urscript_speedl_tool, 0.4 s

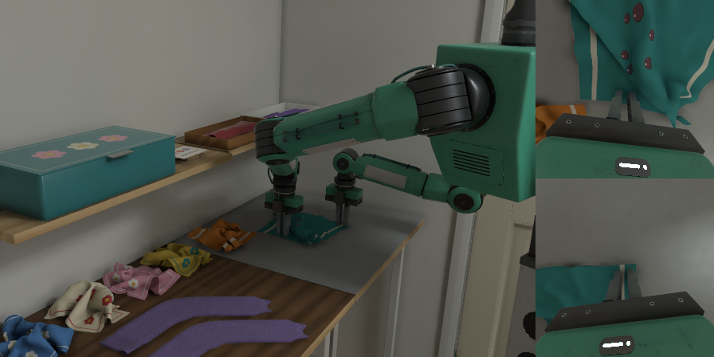R 261 676 1720, 1 100 0, 87 -1 -50, 11. L 65 676 1634, 0 100 0, 87 0 -50, 11. Base. Camera 689, 1 30 96, 100 -3 0

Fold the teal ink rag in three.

speedl(in_tool([0.011, 0.007, 0.000, 0.00, 0.00, 0.00]), a=5) # right
rq_move(229) # right
speedl(in_tool([0.000, 0.000, 0.000, 0.00, 0.00, 0.00]), a=5) # left
rq_move(229) # left
set_base([0.000, 0.000, 0.000])
